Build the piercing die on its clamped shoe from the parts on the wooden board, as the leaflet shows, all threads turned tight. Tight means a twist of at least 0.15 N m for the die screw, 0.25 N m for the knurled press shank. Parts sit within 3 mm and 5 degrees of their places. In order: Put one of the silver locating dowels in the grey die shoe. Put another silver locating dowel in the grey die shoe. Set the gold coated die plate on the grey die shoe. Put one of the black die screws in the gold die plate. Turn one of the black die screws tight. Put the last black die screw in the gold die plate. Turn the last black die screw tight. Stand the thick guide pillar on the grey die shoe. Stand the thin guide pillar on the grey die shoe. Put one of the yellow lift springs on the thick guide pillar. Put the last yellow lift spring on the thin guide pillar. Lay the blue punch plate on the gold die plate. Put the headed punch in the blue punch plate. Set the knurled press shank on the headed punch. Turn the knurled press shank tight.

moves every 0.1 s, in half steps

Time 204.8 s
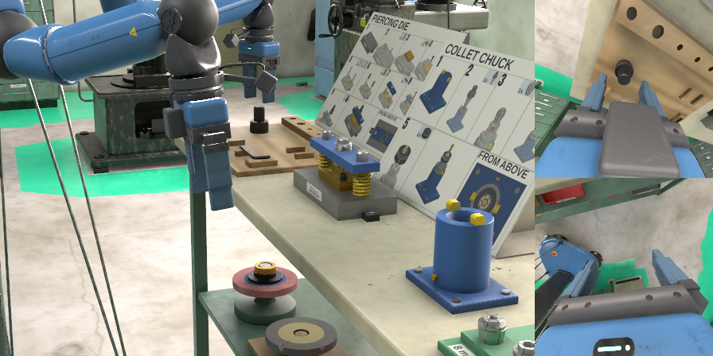C517 R480588522511599494530491405094e406544565 L493601744500600500559500419059e429550696

L501518498
L499538497499498502500
L499546497
L500546500
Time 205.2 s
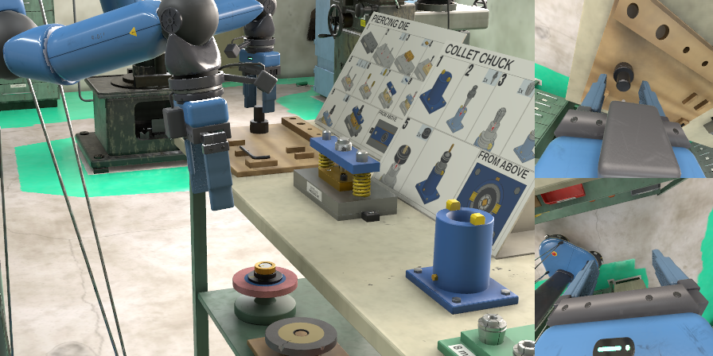C517 R480588522511599494530491405094e406544565 L493608743500600500560500420059e429550696

L500546500
L498544499
L498534499
L500522500
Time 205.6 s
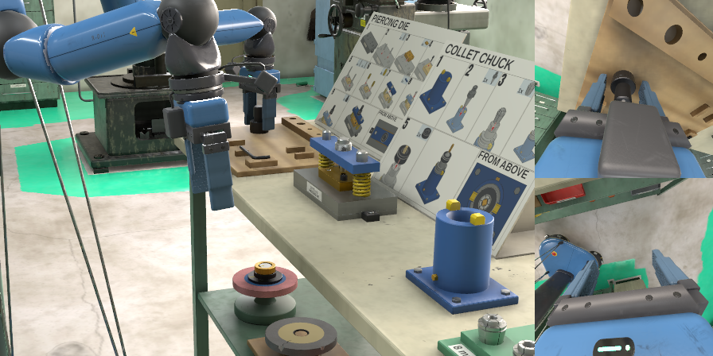C517 R480588522511599494530491405094e406544565 L493617743499600499560500420059e429550696

hold
hold
L500500500500500500460
L498500499500500500460
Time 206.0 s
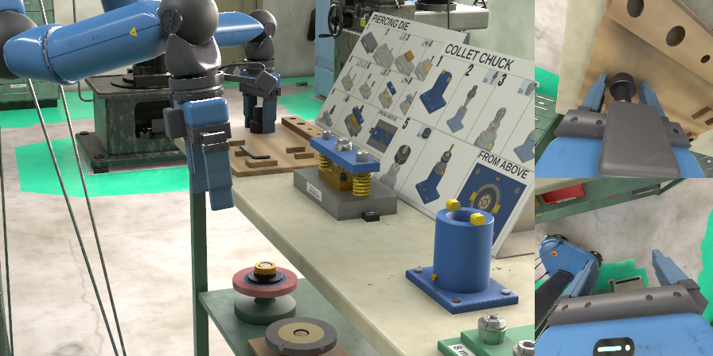C517 R480588522511599494530491405094e406544565 L493618743499600500560500420059e429550696

L499498502500500500460
L499500502500500500460
L500500500500500500460
L500500500500500500490
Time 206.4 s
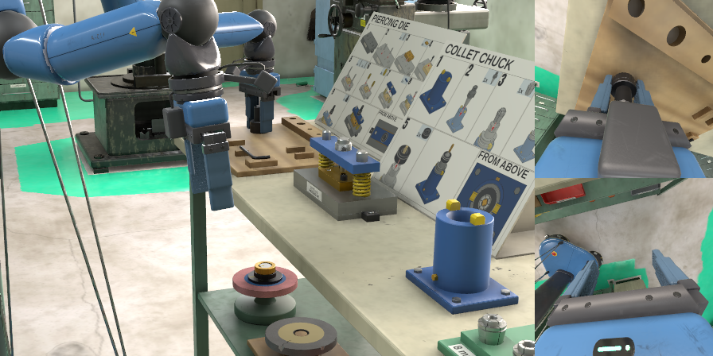C517 R480588522511599494530491405094e406544565 L493618743499600500560500420041e429550697

L500500500500500500490
L500500500501500498490
hold
L500500500500500500500
hold
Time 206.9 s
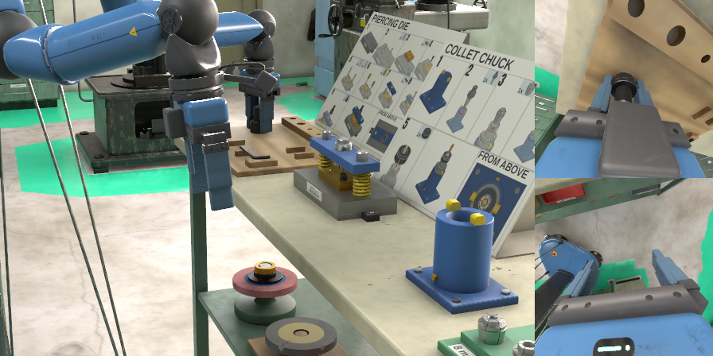C517 R480588522511599494530491405094e406544565 L493618743500600500560500420041e429550696

hold
hold
L502480494
L505458484500498500500
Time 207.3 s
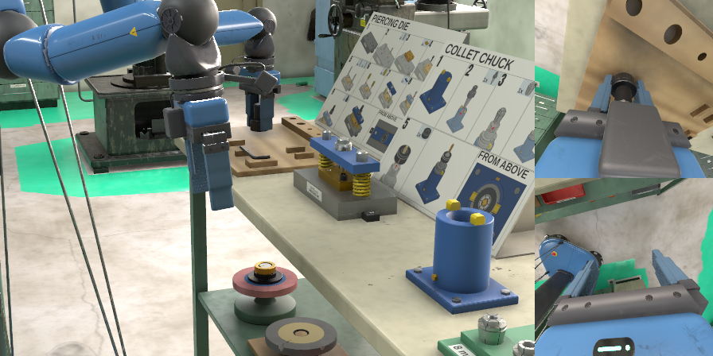C517 R480588522511599494530491405094e406544565 L493616742500600500560500420041e429550696

L514446459500492500500
L523446431500486500500
L528456413500482500500
L532464406500480500500
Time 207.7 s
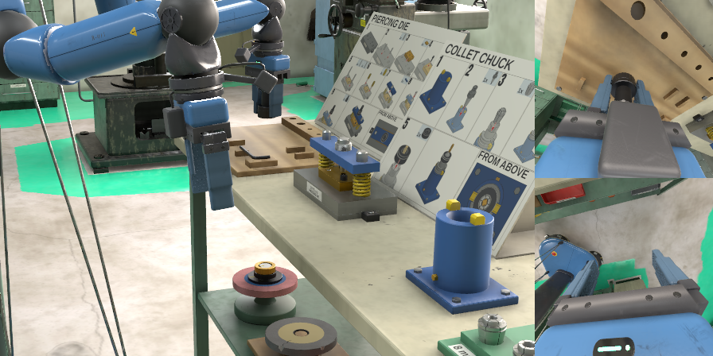C517 R480588522511599494530491405094e406544565 L498605727500600500569500427041e427551692

L534472403500480500500
L534476403498480499500
L533478405497480501500
L533478405497480501500
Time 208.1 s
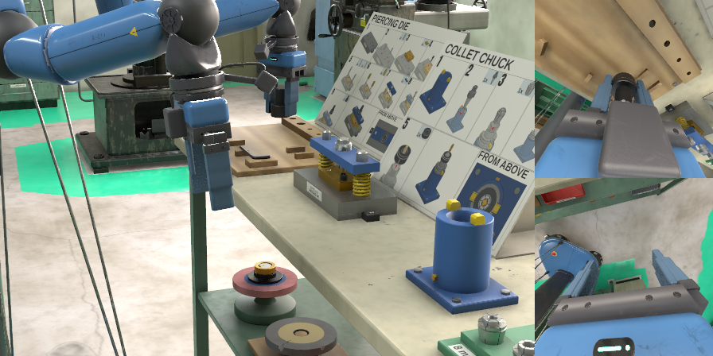C517 R480588522511599494530491405094e406544565 L506600706499600500579501439041e428551688

L534478403498480499500
L533478400500480500500
L533478400500480500500
L535478401498480499500
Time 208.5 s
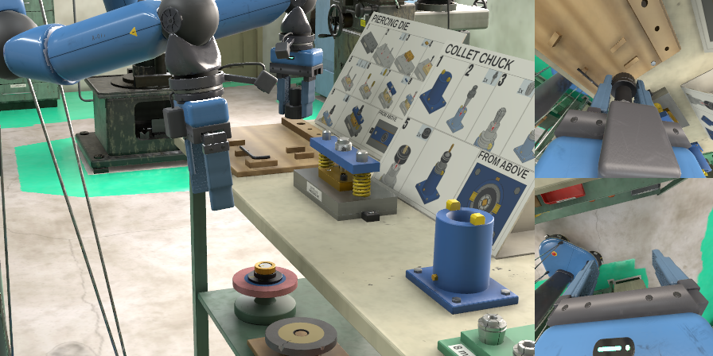C517 R480588522511599494530491405094e406544565 L513596684499600501587501451041e433550685

L536478404498480499500
L534478403498480499500
L532478402498480499500
L534478403500480500500
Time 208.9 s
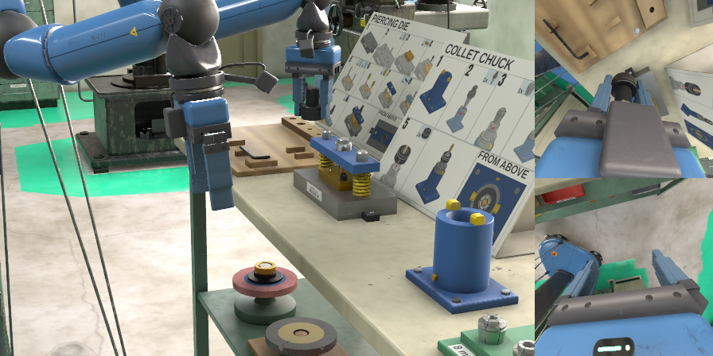C517 R480588522511599494530491405094e406544565 L519592665500600500593500464041e442548679

L534478403500480500500
L533480405498480499500
L529484414498482499500
L525488424498484499500
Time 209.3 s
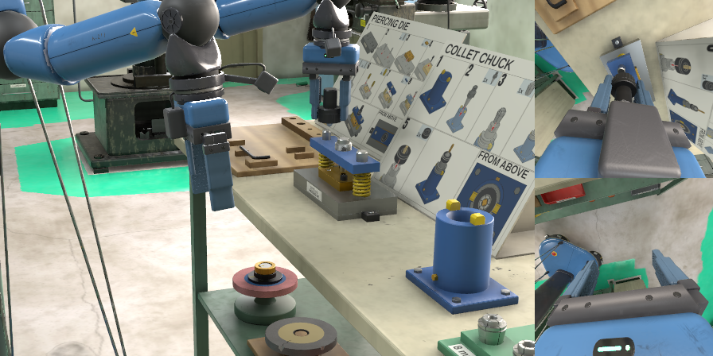C517 R480588522511599494530491405094e406544565 L527589642500600500598500479041e452543671

L523492434498486499500
L519496445498490499500
L514502457500492500500
L511508469500494500500
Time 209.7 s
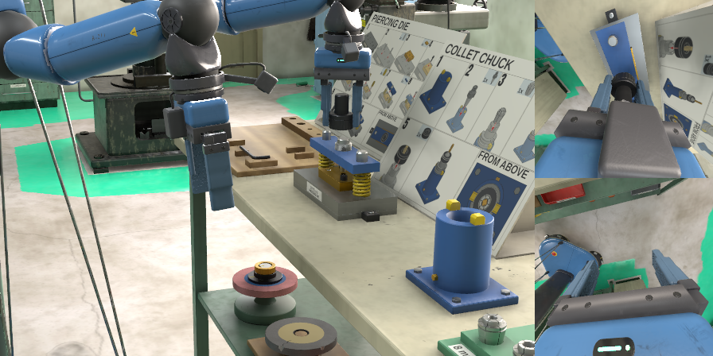C517 R480588522511599494530491405094e406544565 L531589631500600500599500487041e458538664

L507510481498496499500
L502510489
L500506496
hold
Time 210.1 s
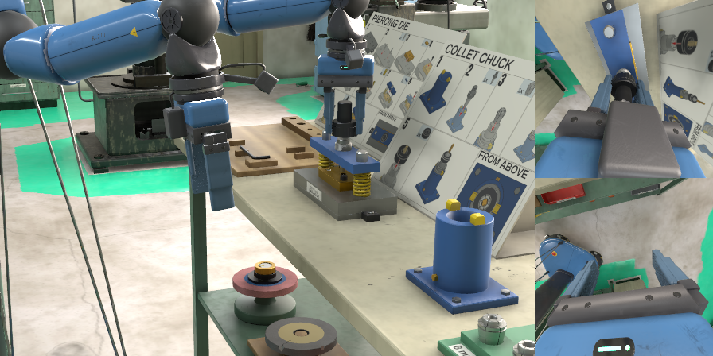C517 R480588522511599494530491405094e406544565 L532591628500600500599500488041e459537663

hold
hold
hold
L500496500500544500500
L499496502500588500500
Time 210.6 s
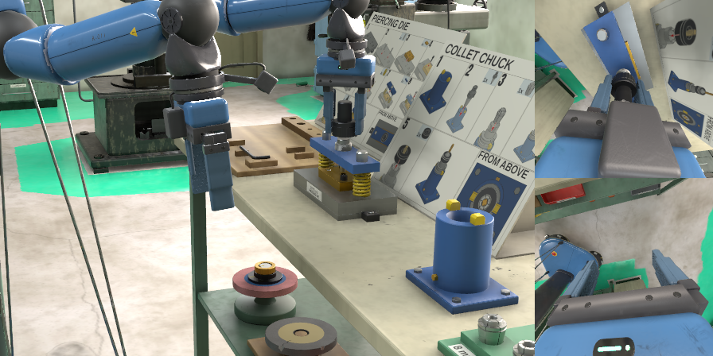C517 R480588522511599494530491405094e406544565 L532591629500600499594500466041e459537663

L499498502500602500500
L497498501500604500500
L498498499500604500500
L500498500500604500500
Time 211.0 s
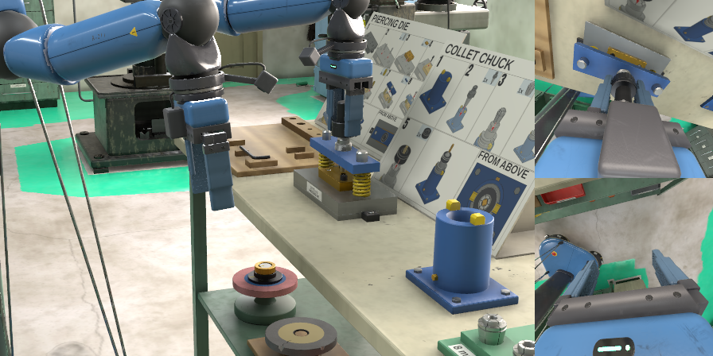C517 R480588522511599494530491405094e406544565 L531592629500600500541500409041e459537663

L500496500500606500500
L500496500500606500500
L498498499498604499500
L497498501498604499500
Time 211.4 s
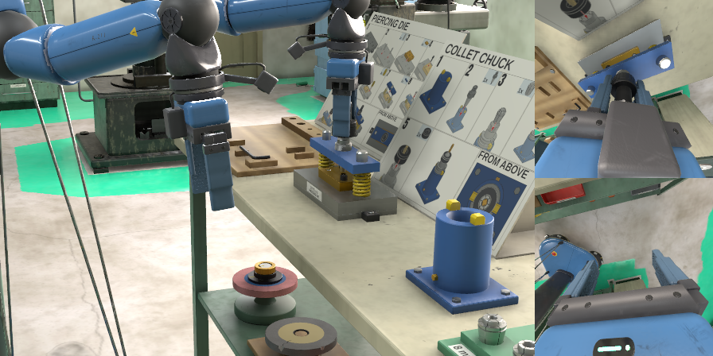C517 R480588522511599494530491405094e406544565 L531592628500600499463499407041e459537663

L499498502501604498500
L500496500501604498500
L500496500500606500500
L500498500500606500500
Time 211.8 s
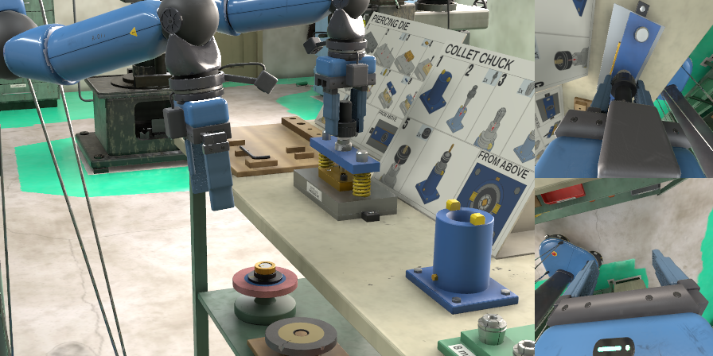C517 R480588522511599494530491405094e406544565 L532591629500600500407500462041e459537663

L500498500500604500500
L498498499500604500500
L497496501498606499500
L497496501498606499500
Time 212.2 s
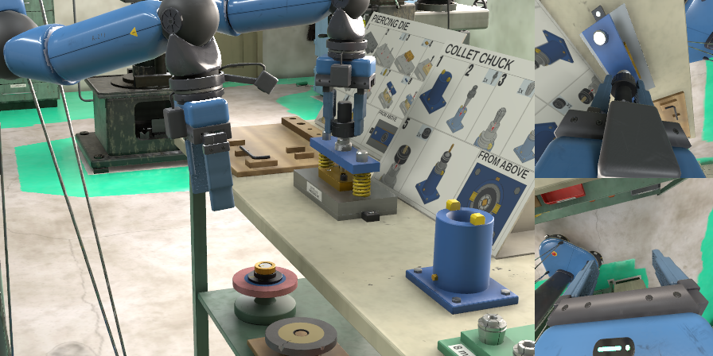C517 R480588522511599494530491405094e406544565 L531592629500600499409500541041e459537663

L499498502501604498500
L500498500501604498500
L500498500500604500500
L500498500500604500500
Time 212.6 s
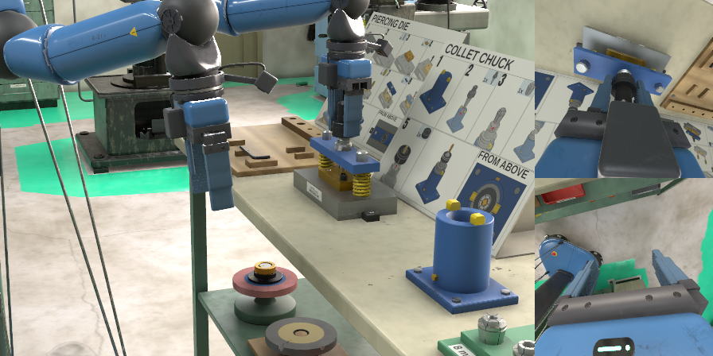C517 R480588522511599494530491405094e406544565 L532592629500600500466500594041e459537663

L500496500500606500500
L498498499498598499510
L498498499498560499500
L499498502500522500500
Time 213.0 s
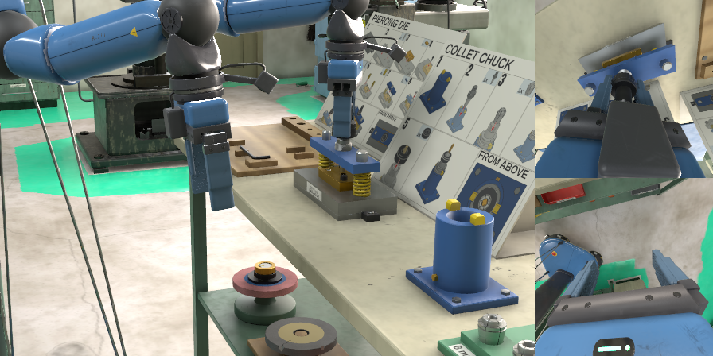C517 R480588522511599494530491405094e406544565 L531592628500600499522501598041e459537663

hold
hold
hold
L498500499500492500500
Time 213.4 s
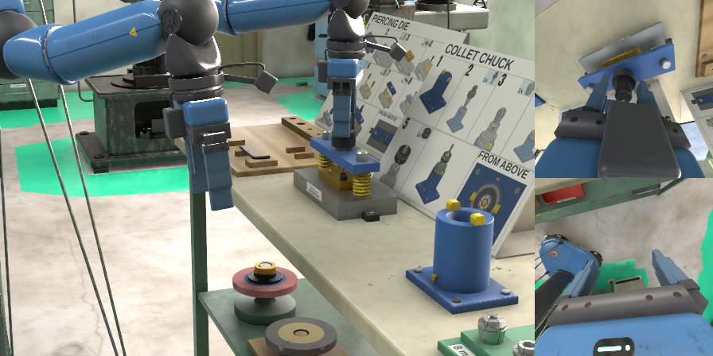C517 R480588522511599494530491405094e406544565 L532591629500600500522500598051e459537663

L500500500500452500500
L499500502500412500500
L499500502500394500500
L500500500500390500500
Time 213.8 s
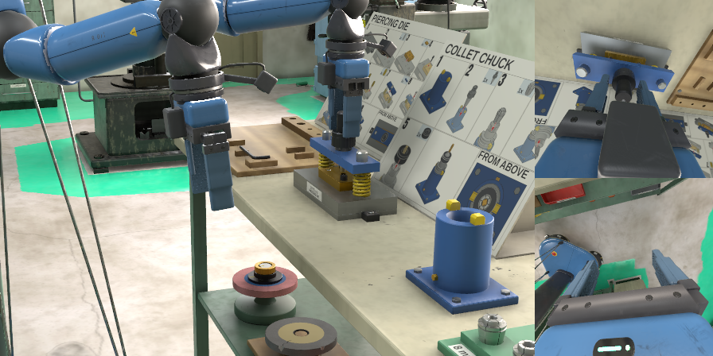C517 R480588522511599494530491405094e406544565 L531592629500600500458501591051e459537663

L500500500500390500500
L498498499500392500500
L498498499499392502500
L500500500499390502500
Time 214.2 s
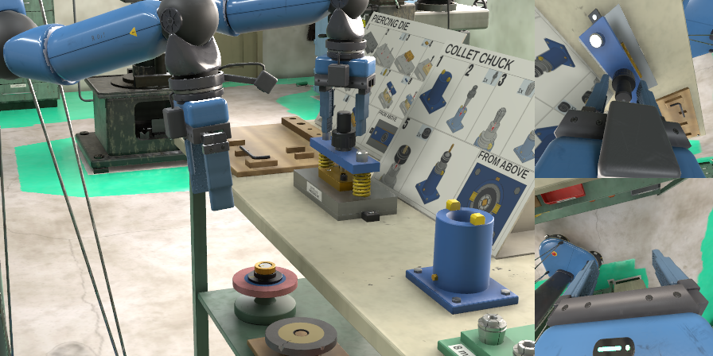C517 R480588522511599494530491405094e406544565 L531592628500600499405500530051e459537663

L500500500502390501500
L499500502502390501500
L500498500500392500500
L500498500500392500500
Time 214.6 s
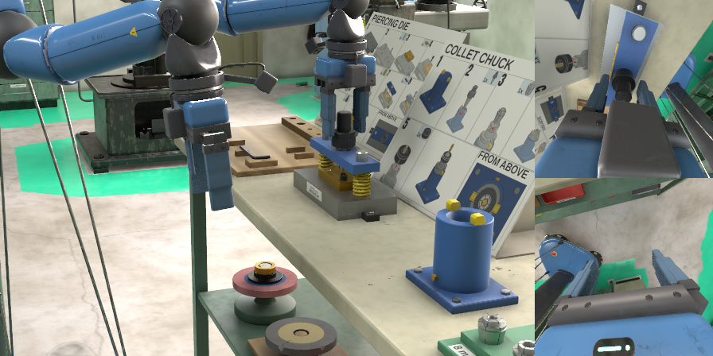C517 R480588522511599494530491405094e406544565 L531592629500600500414500449051e459537663

L500500500500390500500
L499500502500390500500
L499500502500390500500
L500498500500392500500
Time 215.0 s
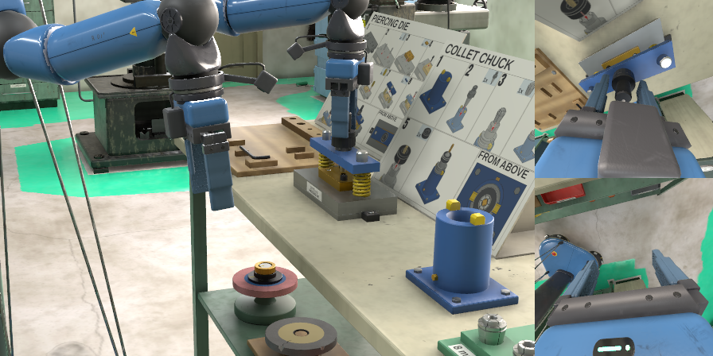C517 R480588522511599494530491405094e406544565 L531592629500600500481500402051e459537663

L500498500500392500500
L500500500500390500500
L498500499500390500500
L498498499500392500500
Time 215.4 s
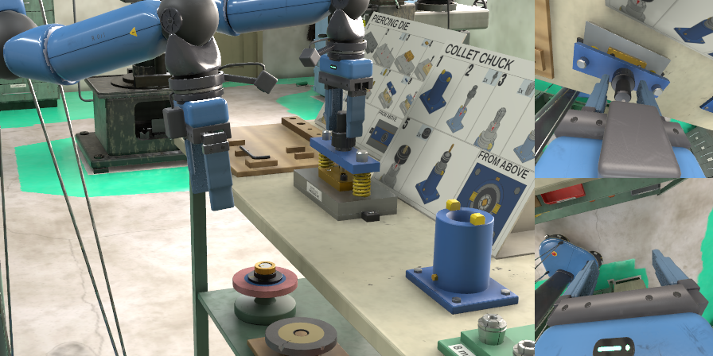C517 R480588522511599494530491405094e406544565 L531592629500600500551500414051e459537663

L500498500500390500500
L500500500498390499500
L499500502498392499500
L499500502500392500500
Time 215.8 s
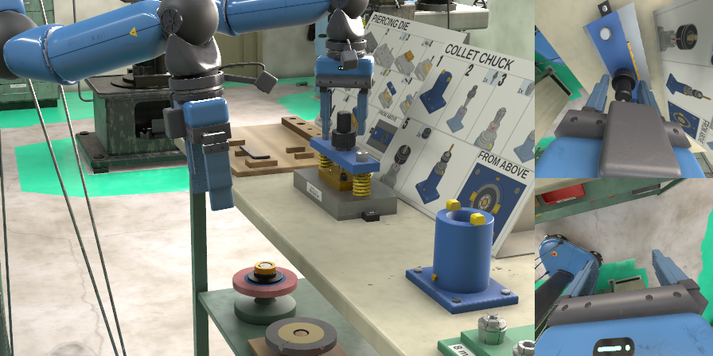C517 R480588522511599494530491405094e406544565 L531592629500600500600500491051e459537663

L500500500500390500500
L500500500500390500500
L500498500499390502500
L500498500500398500500
